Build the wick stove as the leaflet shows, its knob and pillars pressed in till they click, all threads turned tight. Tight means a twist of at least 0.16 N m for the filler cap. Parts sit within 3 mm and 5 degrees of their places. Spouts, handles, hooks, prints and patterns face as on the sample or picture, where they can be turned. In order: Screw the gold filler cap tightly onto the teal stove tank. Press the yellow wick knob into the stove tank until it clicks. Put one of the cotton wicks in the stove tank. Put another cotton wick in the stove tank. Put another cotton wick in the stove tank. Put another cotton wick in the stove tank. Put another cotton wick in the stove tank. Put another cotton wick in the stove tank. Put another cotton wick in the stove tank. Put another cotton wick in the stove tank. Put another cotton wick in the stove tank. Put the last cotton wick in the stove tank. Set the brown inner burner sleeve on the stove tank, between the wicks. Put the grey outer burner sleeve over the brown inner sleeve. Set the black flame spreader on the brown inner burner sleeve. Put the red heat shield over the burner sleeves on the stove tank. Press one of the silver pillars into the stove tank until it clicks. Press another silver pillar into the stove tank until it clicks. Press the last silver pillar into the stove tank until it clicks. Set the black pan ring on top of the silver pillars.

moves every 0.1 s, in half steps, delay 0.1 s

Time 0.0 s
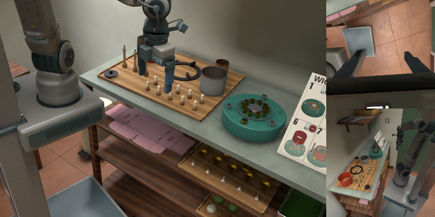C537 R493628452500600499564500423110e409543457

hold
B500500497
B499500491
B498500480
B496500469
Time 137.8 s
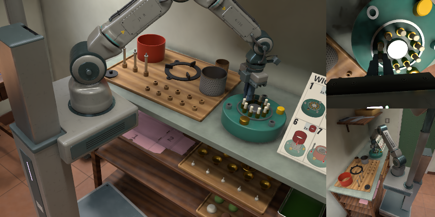C537 R581678507499600500540501408010e509569500

R500500500
R500492500
R500472500
R501454503
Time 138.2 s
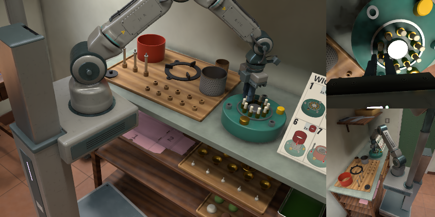C537 R581678507499600500540501408017e508569500

R495456520
R492470544
R486484581
R483490609
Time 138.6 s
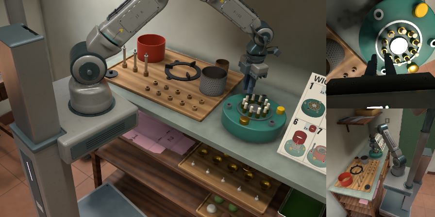C537 R581670511499600500540501408017e505566501

R479496628
R479500635501500498540
R478502636501500498540
R477500638501500498540
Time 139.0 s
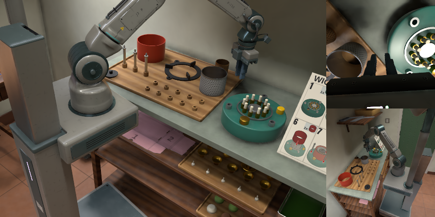C537 R577669536499600500540501408034e502567512

R477500638500500500525
R479502635500500500500
R482506622
R484508607501500498500
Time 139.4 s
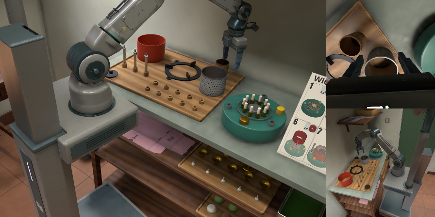C537 R572669565499600500540500408082e501574526

R488512574
R493514543
R497510517
hold
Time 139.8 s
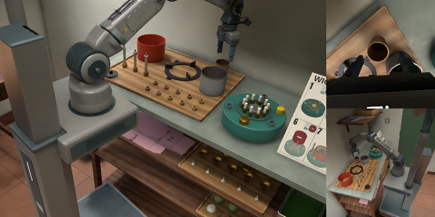C537 R569672581500600499540499408082e500581535

R500502500
hold
hold
hold
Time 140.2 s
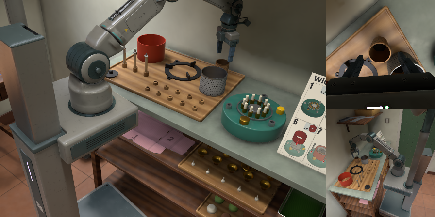C537 R569672582500600500540500408082e501581535

R497512501
R493526503501500503500
R493544503
R497552501
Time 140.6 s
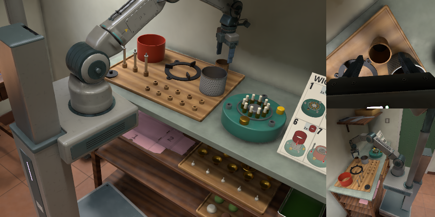C537 R569675582499600500540500408082e501582535

R500548500
R500536500
R500518500
hold
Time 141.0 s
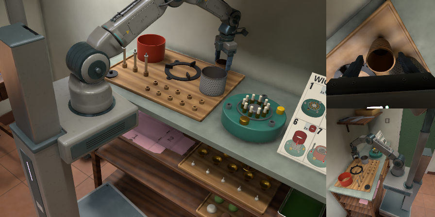C537 R568684582499600500540501408082e503586537

R500500500
R500500500499498502475
hold
R500500500500500500500
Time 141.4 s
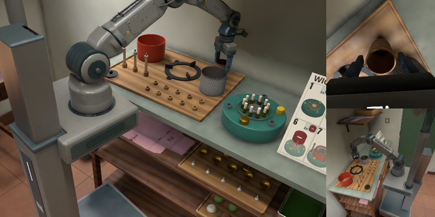C537 R568685582499600500540501409067e503587537

hold
hold
hold
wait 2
R500482500
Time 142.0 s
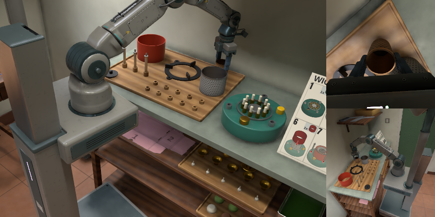C537 R568685582498600500540501409062e503587537

R501464498
R508450486
R519448469
R535450442
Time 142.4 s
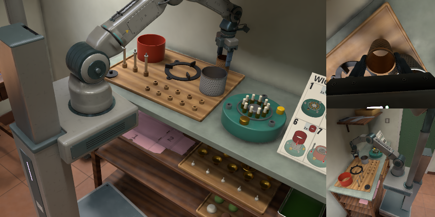C537 R569678581499600500541501409062e502584536

R551454416
R558460400
R557464394
R550466390
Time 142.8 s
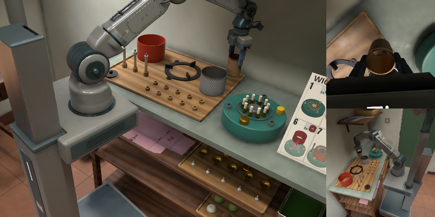C537 R580669563498600500540501409062e505580527

R543468386
R535468383498500499500
R525468382
R514468380
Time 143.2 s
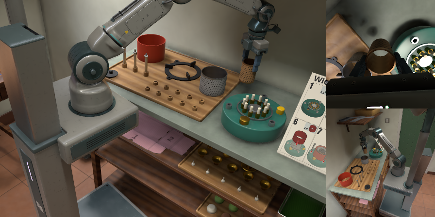C537 R589662540499600500541501409062e509576515

R506468378
R497468377
R490472382e484466453
R489486395
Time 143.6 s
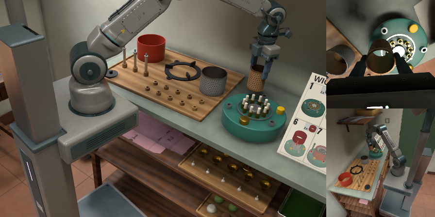C537 R589655514499600500541501409062e507568503

R490500412
R495514443
R498520473
R500516493
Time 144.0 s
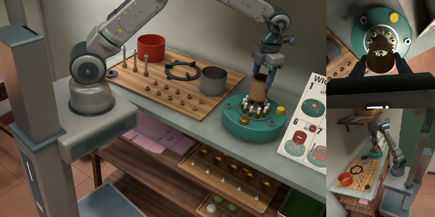C537 R588656498499600501540501409062e505564495

hold
hold
hold
hold
R501508503
